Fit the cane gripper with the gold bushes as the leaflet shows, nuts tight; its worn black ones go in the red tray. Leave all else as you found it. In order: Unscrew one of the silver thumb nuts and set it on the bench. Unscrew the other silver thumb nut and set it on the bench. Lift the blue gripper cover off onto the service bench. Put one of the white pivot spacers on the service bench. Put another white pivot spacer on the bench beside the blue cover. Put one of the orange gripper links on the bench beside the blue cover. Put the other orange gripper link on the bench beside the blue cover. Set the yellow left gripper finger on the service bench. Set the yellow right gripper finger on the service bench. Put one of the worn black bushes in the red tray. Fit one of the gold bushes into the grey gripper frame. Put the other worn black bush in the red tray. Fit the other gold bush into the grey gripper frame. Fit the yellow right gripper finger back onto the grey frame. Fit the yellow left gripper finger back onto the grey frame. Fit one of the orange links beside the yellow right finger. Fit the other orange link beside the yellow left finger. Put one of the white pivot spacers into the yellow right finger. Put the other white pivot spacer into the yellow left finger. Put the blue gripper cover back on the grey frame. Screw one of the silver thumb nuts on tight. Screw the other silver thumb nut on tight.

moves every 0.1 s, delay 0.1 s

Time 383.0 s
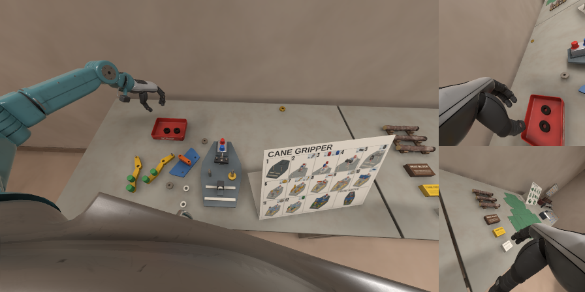C557 R677626270499600500594501535096t515488623i524605624m506606625e632542201 L432627379500600500432500427040t515480624i524426625m506426625e388565297 E515557

R536522484500516499500
R527516488500512499500
R516510493500508500500
R509505497500504500500 L500500500
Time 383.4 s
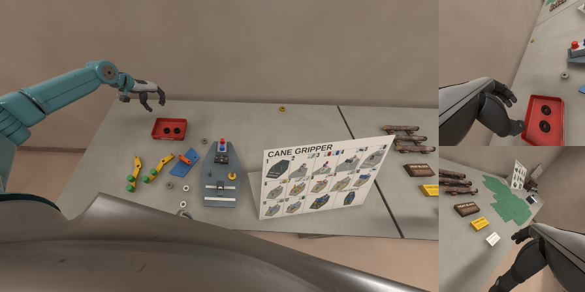C557 R693635263500600500599500512096t515488623i524605624m506606625e632550207 L432626379500600500432500427040t515480624i524426625m506426625e388565297 E515557

R504502499
hold
hold
hold
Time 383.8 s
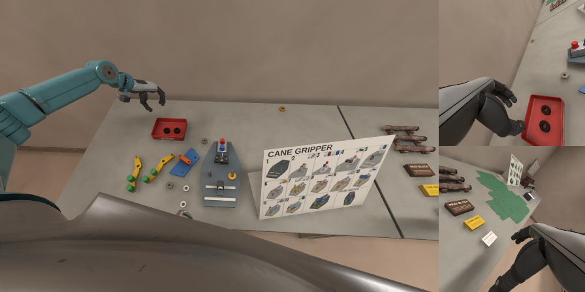C557 R695636262500600501600500509096t515488623i524605624m506606625e632552209 L432626379500600500432500427040t515480624i524426625m506426625e388565297 E515557

B500499502
B499497507
B497494515
B495491523
R500500500 B494488531
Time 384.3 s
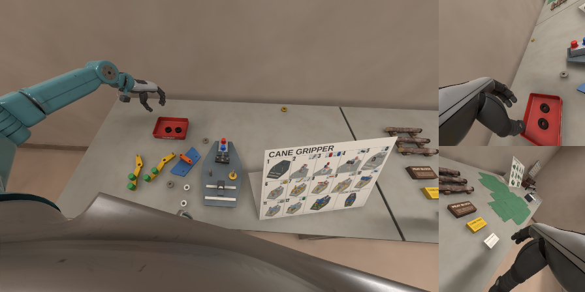C557 R695636262500600500600500509096t515488623i524605624m506606625e633552209 L432627379500600500432500427040t515480624i524426625m506426625e388565296 E515557

B493485539
B492482546
B491479552
B490477557
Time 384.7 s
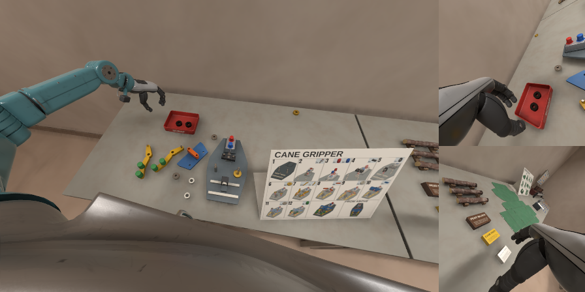C557 R695636262500600500600500509096t515488623i524605624m506606625e633552211 L432627379500600500432500427040t515480624i524426625m506426625e388565294 E515557

B490475563
B489473568
B488471572
B487470575
